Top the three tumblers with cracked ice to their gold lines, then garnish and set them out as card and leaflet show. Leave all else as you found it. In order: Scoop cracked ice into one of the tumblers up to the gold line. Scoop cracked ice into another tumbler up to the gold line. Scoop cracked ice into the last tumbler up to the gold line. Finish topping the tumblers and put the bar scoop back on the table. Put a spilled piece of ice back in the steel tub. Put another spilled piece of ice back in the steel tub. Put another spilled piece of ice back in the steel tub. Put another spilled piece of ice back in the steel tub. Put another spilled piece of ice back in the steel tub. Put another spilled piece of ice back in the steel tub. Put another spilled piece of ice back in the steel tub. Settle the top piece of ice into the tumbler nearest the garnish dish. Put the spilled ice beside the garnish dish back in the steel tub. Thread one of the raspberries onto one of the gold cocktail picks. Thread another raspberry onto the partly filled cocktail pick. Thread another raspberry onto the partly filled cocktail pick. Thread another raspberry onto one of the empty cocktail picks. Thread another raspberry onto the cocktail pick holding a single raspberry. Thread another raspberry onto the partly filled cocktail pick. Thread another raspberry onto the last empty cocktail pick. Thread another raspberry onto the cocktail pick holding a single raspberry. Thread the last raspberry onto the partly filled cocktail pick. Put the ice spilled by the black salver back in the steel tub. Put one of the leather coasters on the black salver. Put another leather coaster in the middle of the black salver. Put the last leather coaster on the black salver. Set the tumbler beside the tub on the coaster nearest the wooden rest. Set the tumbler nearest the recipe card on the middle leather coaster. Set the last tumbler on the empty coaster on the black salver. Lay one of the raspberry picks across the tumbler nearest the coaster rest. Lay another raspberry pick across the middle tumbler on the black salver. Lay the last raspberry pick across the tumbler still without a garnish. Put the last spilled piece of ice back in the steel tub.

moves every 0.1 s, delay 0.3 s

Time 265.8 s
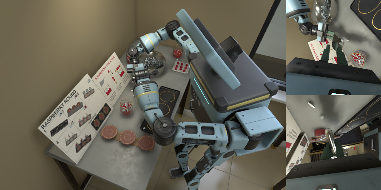C547 R491749505511555418599499513015e552685567 L495716483491569571509572431022e523685370

hold
hold
hold
hold
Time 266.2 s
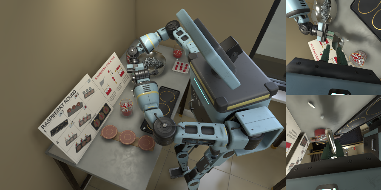C547 R491749505511555418599499513015e552685567 L495716483491569571509572431022e523685370

hold
hold
hold
hold
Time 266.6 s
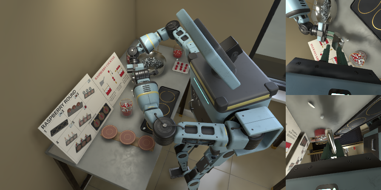C547 R491749505511555418599499513015e552685567 L495716483491569571509572431022e523685370

hold
hold
hold
hold
